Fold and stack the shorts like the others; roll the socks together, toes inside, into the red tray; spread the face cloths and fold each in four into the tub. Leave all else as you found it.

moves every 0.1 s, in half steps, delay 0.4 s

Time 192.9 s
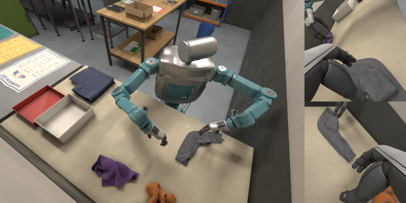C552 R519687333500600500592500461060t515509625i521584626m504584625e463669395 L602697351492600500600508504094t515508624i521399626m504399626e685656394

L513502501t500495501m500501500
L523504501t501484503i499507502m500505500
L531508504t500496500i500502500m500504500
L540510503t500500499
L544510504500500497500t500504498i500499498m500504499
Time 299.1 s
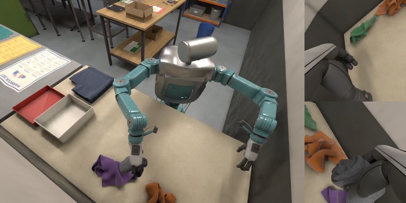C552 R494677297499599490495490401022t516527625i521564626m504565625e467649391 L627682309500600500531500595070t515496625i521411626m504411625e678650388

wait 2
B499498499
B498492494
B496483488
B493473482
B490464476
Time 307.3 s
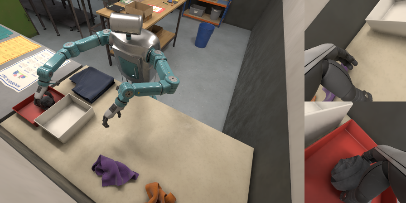C552 R327713407500600501449501414061t515509624i521585626m504585625e356664498 L455682358499600500571500570070t515496625i521411626m504411625e537650405

Rt500495500i500504500m500504500
Ri500504500m500504500
hold
Rt500498500i500502500m500503500
Rt500495500i500505500m500505500
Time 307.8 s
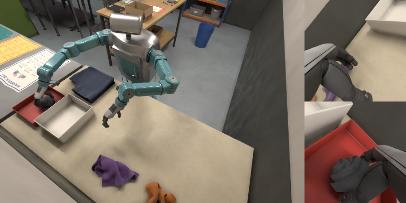C552 R327713407500600501449501414068t515505624i521588626m504588625e356664498 L455682358499600500571500570070t515496625i521411626m504411625e537650405

hold
hold
Rt500498500i500502500m500503500
Rt500496500i500505500m500505500
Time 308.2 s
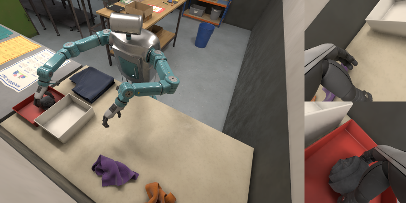C552 R327713407500600501449501414079t515500624i521593626m504594625e356664498 L455682358499600500571500570070t515496625i521411626m504411625e537650405

Ri500504500
hold
Rt500498500i500502500m500502500
Rt500496499i500504499m500505500
Rt500496499
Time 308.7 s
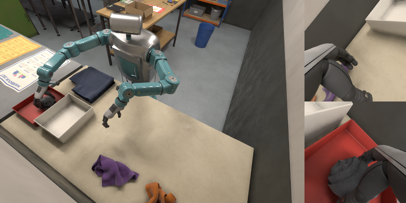C552 R327713407500600501449501414092t515494624i521601626m504600625e356664498 L455682358499600500571500570070t515496625i521411626m504411625e537650405

hold
hold
hold
Rt500497499i500504499m501503499
Rt500496498i500505498m501504498
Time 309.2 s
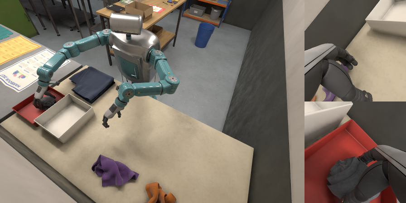C552 R327713407500600501449501414096t515488623i521605625m504606625e356664498 L455682358499600500571500570070t515496625i521411626m504411625e537650405

hold
Ri500503498m500502499
Rt500499500
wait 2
Rt500500499
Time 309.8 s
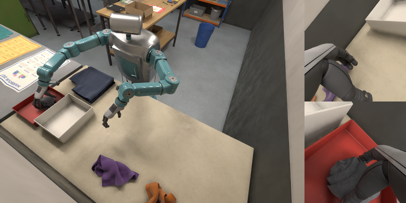C552 R327713407500600501449501414096t515484621i521607624m504609624e356664498 L455682358499600500571500570070t515496625i521411626m504411625e537650405

hold
hold
Rt500499499i500505497m500501499
R500498500t500498499i500506497m500502499
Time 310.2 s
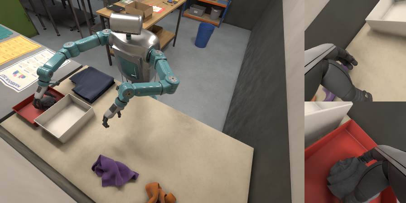C552 R327713407500600501449501414096t515484622i521605624m504610624e356664498 L455682358499600500571500570070t515496625i521411626m504411625e537650405

R500494500
R500492500
R500490500
R500484500
R500474500
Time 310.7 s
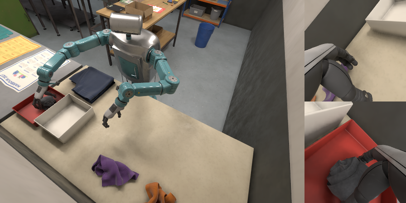C552 R327713407500600501449501414096t515484620i521606624m504611623e356663498 L455682358499600500571500570070t515496625i521411626m504411625e537650405

R500462500
R500454500
R501448501499500501500
R504444504496500502500
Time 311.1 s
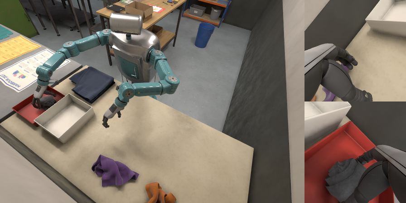C552 R327711407500600501449501414096t515483620i521607624m504611623e356663498 L455682358500600500571500570070t515496625i521411626m504411625e537650405

R507442507495500503500
R510444509495500503500
R513450509495500503500
R512456508496500502500
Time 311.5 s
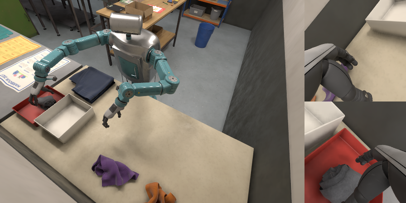C552 R327700407499600500449500414096t515483620i521607624m504611623e355657499 L455682358499600500571500570070t515496625i521411626m504411625e537650405

R509468505e495482512
R504480504499500501500
hold
R500498500
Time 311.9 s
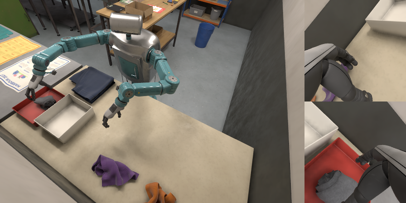C552 R329690408497600496449495414096t515483620i521607624m504611623e352654502 L455682358499600500571500570070t515496625i521411626m504411625e537650405

hold
hold
hold
hold
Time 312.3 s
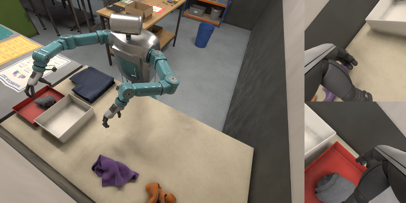C552 R330685409496600495449494414096t515483620i521607624m504611623e351652504 L455683358499600500571500570070t515496625i521411626m504411625e537650405

Ri500503498
Rt500502501i500502499m500499501
Rt500504502i501500500m500497502
Rt500506503i500499500m500495502
Rt500504502m500496502
Rt500502501
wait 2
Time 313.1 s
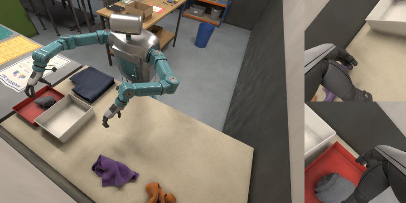C552 R330685409496600495449494414096t515485621i521605624m504610624e352652504 L455682358499600500571500570070t515496625i521411626m504411625e537650405

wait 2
Rt500502501i500502499m500497500
R500500500500502500500t500500501i500504499m500499500 L497500503
R500498503500504500500t500502501i500502499m500497500 L493500505t500499500i500501500m500501500
R502498504500506500500 L489500509500502500500t500496500i500503500m500502500
R500498506500508500500t500503501i501500500m500497500 L484500512500504500500t500499500i500501500
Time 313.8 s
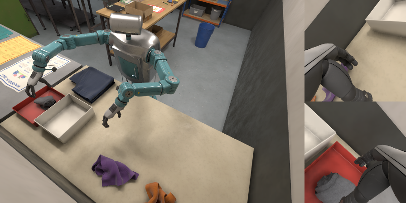C552 R330685409496600495449494414096t515488623i521601626m504607625e352652504 L455682358499600500571500570070t515496625i521411626m504411625e537650405

R499498507499510501500t500501500i501503499m500499500 L480500517500504500500t500497500i500503500m500502500
R498498509499510501500t500509502i500498500m500496500 L476498518500504500500t500491500i500507500m500504500
R499498510500512500500t500502500i500503499m500498500 L474498520500504500500t500499500i500501500m500501500
R499498510500512500500t500505500i500501499m500495500 L476500521500504500500t500494500i500504500m500503500
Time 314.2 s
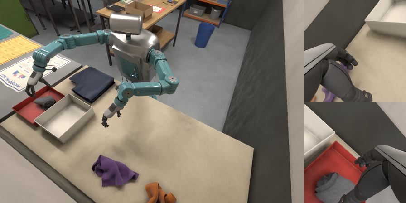C552 R330685410496600495446494416096t515490624i521599626m504604625e351652504 L454682360499600500572500570067t515494625i521412626m504412625e536650405

R501498508500512500500t500503499m500495500 L477500520500504500500t500504500i500497500m500499500
R499498510500512500500t500504500i500499499m500495500 L476500518500506500500t500502500i500499500m499500500
R501498508500512500500t500505500i500496498m500495500 L474500520i500498500m500499500
R501498508499510501500t500506500m500495500 L476500521500504500500t500500499i500501500m500501500
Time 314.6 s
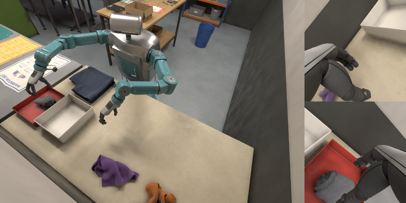C552 R330685411495600495441493420088t515495625i521596627m504601625e351651505 L449682363499600500574500568058t515489625i521417626m504415625e534650404

R501496508499510501500i500507498m500495500 L477498520500504500500t500495500i500503500m500502500
R499496510500512500500t500505500i500512498m500495500 L476498518500506500500t500499500i500501500
R499498510500512500500t500505500m500495500 L476500518m500501500e483492498
R499498510500512500500t500505500m500495500 L476500518500504500500t500501500i500500499m500501500
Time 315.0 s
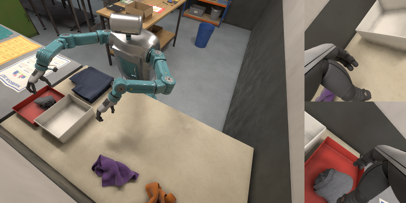C552 R330684413495600495434493425080t515499624i521594628m504595625e350651506 L444682367500600500576500565061t515491625i521415626m504414625e531650404

R499498510500512500500t500505500m500495500 L476498518500504500500i500501500
R501498508499512501500t500504500m500495500 L474498520500504500500i500501500
R501498508499512501500t499504500m500495500 L474500520500504500500t500496500i500503501m500502500
R501498508500512500500t499504500m500495500 L476500518500506500500t500499500i500501500
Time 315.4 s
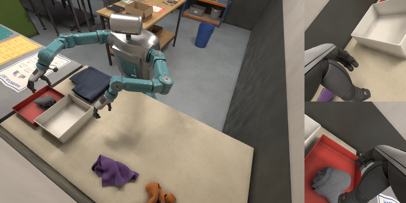C552 R330684415494600495428492431075t516505624i521602625m505589625e350651507 L439682371500600500578500563057t515489625i521417626m504416625e528649403

R501498508500512500500m500495500 L477498520t500496500i500503500
R501498508500510500500t500503500m500495500 L477498520500504500500t500500499i500501500m500501500
R499498510500510500500t500503500m500495500 L474498520500504500500m500501500
R499498510500512500500t500505500m499495500e500490503 L474500520500504500500
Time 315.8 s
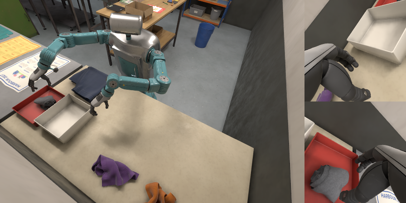C552 R330683417493600495421491439067t515511624i521603625m505582625e350650507 L433682376500600500580500560055t515488625i521419626m504417625e523649403

R501498508500512500500t500508500m499495500 L476500518500504500500t500500501m500501500
R501496508500512500500t500509500m500495500 L477500520500506500500t500499501i500501500
R501498508500512500500t500508500m500495500 L476498518t500495500i500503499m500502499
R499498510499512501500t500503500m500495500 L474500520501504501500t500498500i500502500m500502500e482492503
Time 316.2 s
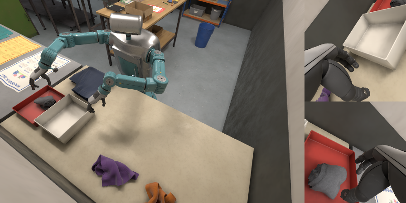C552 R330683419492600495417491445061t515514624i521603625m505577625e350650507 L429682380500600500582500557052t515487624i521420626m504419625e520649403

R501498508499512501500t500502500m500495500 L474500520500504500500t500494499i500504499m500503499
R499498510500512500500t500504500m500495500 L476498521500506500500t500499500i500501500m500501500
R501500508500510500500t500502500m500495500 L477500520t500497500i500502500
R501498508500510500500t500505500m500495500 L476500518500504500500t500501500i500499500m500501500
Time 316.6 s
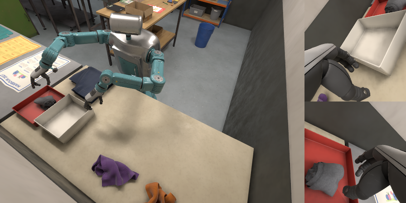C552 R330682421492600496412491453048t515524624i521603625m504570625e350648508 L423681384500600500584500555049t515485624i521422625m504420625e514648403

R501496508500510500500t500503500m500495500 L478500518500504500500
R499498507500510500500m500496500 L481500515500504500500
R499500504500506500500t500503500 L486500509
R500500503500504500500t500503500 L492500506
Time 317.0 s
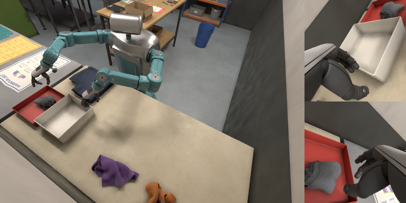C552 R330682423491599496409490460043t515526625i521603625m504565625e350648507 L418681388500600500585500552045t515482624i521423625m504422625e511647404

hold
Rt500503500
Rt500503500 L500500500
Rt501509497i500490502m500496498
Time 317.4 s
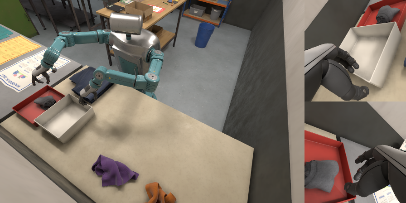C552 R330681424491599496406490466036t515530625i521603625m504560625e350648507 L414681391500600500587500550045t515483624i521423625m504423625e507647404

Rt500501500i500494501m500499500
Ri500490500m500501500
Ri500490499m500502501 B500501501
Ri500490499 B502506504
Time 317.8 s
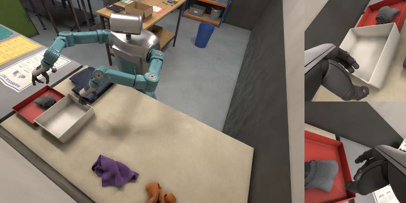C552 R330681425490599496406490467033t515534625i521603625m504560625e350648507 L414681392500600500587500550045t515483624i521423625m504423625e507647404

Ri500488500 B504514510
Ri500487500 B506523518
Ri500487500 B509531525
Ri500488500 B511539531
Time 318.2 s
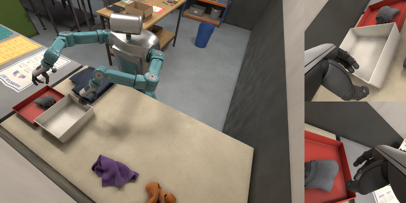C552 R330681424491599496406490466025t515534624i521589625m504559625e350648507 L414681391500600500587500550045t515483624i521423625m504423625e507647404

Ri500489500 B513547537
Ri500489500 B514553542
Rt500503499m500499500 B515558545
Rt501517494i500492498m500494498 B515561548
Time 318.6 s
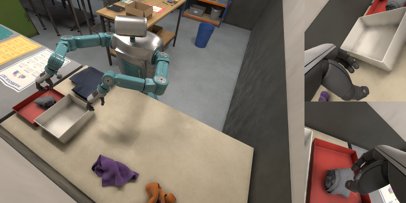C552 R345681406491599495409490461018t515534625i521575625m504559625e358648493 L431681379500600500583500555045t515483624i521423625m504423625e520647398

Rt499500500i500499500m501500500 B516564550
Rt500501500i500498500m500500499 B516566552
Rt501505498i500493498m500498499 B516566552
Rt500495501i500498500m500502500 B516564551
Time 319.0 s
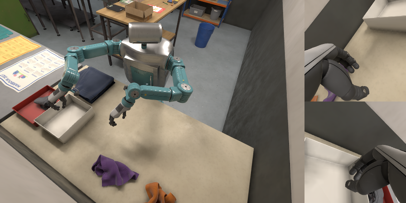C552 R381681371492599495414490449010t515535624i521563625m504559625e381648461 L470681356500600500575500566045t515483624i521423625m504423625e553647387

Rm500502501 B516562549
B515558546
B514554542
B512548538
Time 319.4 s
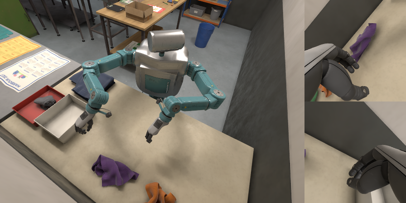C552 R436681332492599493425490435000t516543622i521557624m504556624e425648417 L526681333500600500562500578045t515483624i521423625m504423625e608647378

B511541533
B509533526
B507524519
B505515513
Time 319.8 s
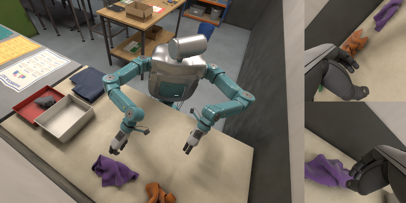C552 R481681310493599492434490425009t515535624i521559625m504559625e459648392 L571681322500600500551500586045t515483624i521423625m504423625e646647379

B502507506
hold
hold
hold
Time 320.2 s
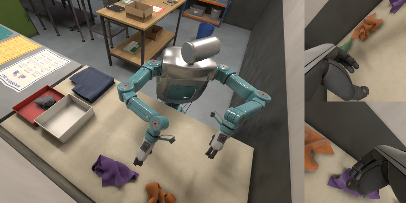C552 R502681302494599492439490422009t515535624i521559625m504559625e474648384 L591681320500600500546500589045t515483624i521423625m504423625e661647380

hold
R500500500
hold
hold
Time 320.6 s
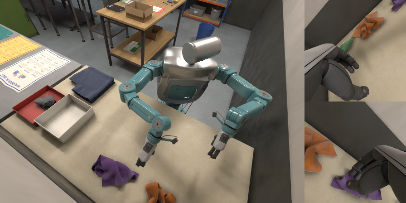C552 R504681302494599492439490421009t515535624i521559625m504559625e476648382 L592681320500600500546500589045t515483624i521423625m504423625e664647381

hold
R499506499
R497514497500502500500
R494530495499506501500
R493540493499508501500
R491548492499510501500
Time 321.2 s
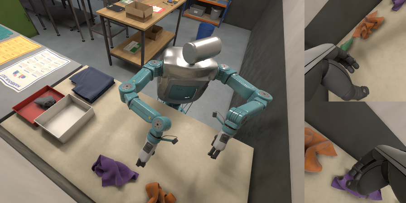C552 R504682302494599492439490421009t515535624i521559625m504559625e476648382 L593681320500600500546500589045t515483624i521423625m504423625e664647381

R491552492499512501500
R492552491499512501500
R492548491499512501500
R491544492499512501500
